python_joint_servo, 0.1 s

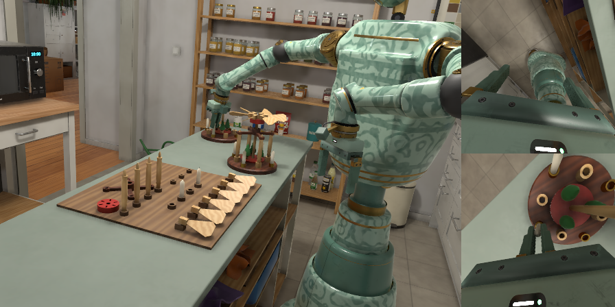R joints 38 86 -72 64 108 -53 63, 299 -723 76, 9 -19 -98, -93 -37 -1, 12. L joints 86 45 -107 134 99 -93 119, 298 163 160, -1 0 -100, 0 -100 0, 110. Torso joints 419. Base. Camera 945 907 504, -40 -87 -30, -92 39 10
right.servo_j([0.663, 1.495, -1.264, 1.125, 1.886, -0.921, 1.092])
right.gripper.move(0.012)
left.servo_j([1.496, 0.788, -1.864, 2.334, 1.720, -1.630, 2.084])
left.gripper.move(0.110)
torso.move(0.419)
base.move(0.000, 0.000, 0.000)

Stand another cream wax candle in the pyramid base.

right.servo_j([0.655, 1.485, -1.267, 1.114, 1.884, -0.907, 1.087])
right.gripper.move(0.010)
